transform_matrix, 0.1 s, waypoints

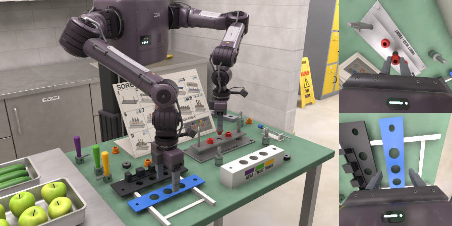R 503 -341 54, 0 0 -100, 97 -26 0, 74. L 450 45 89, 0 0 -100, 50 -86 0, 23. Base. Camera 1066 -984 604, -61 71 -36, 77 64 -2
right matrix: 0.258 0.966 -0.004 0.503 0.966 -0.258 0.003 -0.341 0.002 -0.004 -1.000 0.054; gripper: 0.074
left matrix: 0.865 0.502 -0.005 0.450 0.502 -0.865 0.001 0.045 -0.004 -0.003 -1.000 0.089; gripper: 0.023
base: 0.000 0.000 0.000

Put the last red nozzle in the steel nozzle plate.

right matrix: 0.253 0.967 -0.004 0.503 0.967 -0.253 0.002 -0.341 0.000 -0.004 -1.000 0.054
left matrix: 0.864 0.503 -0.001 0.450 0.503 -0.864 -0.006 0.045 -0.004 0.004 -1.000 0.083; gripper: 0.010
base: 0.000 -0.001 0.000
